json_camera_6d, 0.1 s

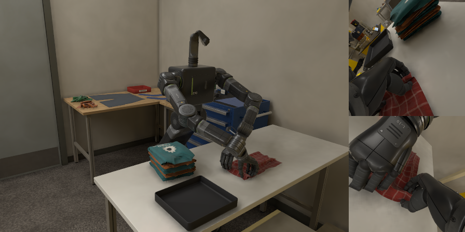R 362 299 1337, 1 95 31, 80 -19 56, 28, tips 15 27 124, 21 70 126, 4 70 125, -12 71 121, -27 73 109. L 289 271 1431, -2 96 29, 80 -16 57, 19, tips 15 -32 123, 21 -65 124, 4 -68 124, -13 -67 122, -27 -69 110. Base. Camera 1482, 2 -96 -29
{"right": {"position": [0.362, 0.299, 1.337], "rotation": [-0.594, -0.244, 0.766, 0.804, -0.194, 0.562], "gripper": 0.028, "thumb": [0.015, 0.027, 0.124], "index": [0.021, 0.070, 0.126], "middle": [0.004, 0.070, 0.125], "ring": [-0.012, 0.071, 0.121], "little": [-0.027, 0.073, 0.109]}, "left": {"position": [0.289, 0.271, 1.431], "rotation": [-0.595, -0.240, 0.767, 0.804, -0.156, 0.575], "gripper": 0.019, "thumb": [0.015, -0.032, 0.123], "index": [0.021, -0.065, 0.124], "middle": [0.004, -0.068, 0.124], "ring": [-0.013, -0.067, 0.122], "little": [-0.027, -0.069, 0.110]}, "base": [0.000, 0.000, 0.000]}

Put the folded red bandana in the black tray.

{"right": {"position": [0.363, 0.301, 1.340], "rotation": [-0.594, -0.244, 0.767, 0.804, -0.194, 0.561], "gripper": 0.026, "thumb": [0.015, 0.028, 0.124], "index": [0.021, 0.067, 0.125], "middle": [0.004, 0.069, 0.126], "ring": [-0.012, 0.066, 0.121], "little": [-0.027, 0.068, 0.109]}, "left": {"position": [0.291, 0.273, 1.433], "rotation": [-0.595, -0.241, 0.767, 0.804, -0.160, 0.573], "gripper": 0.024, "thumb": [0.015, -0.029, 0.124], "index": [0.021, -0.066, 0.125], "middle": [0.004, -0.068, 0.125], "ring": [-0.013, -0.066, 0.122], "little": [-0.027, -0.067, 0.109]}, "base": [0.000, 0.000, 0.000]}
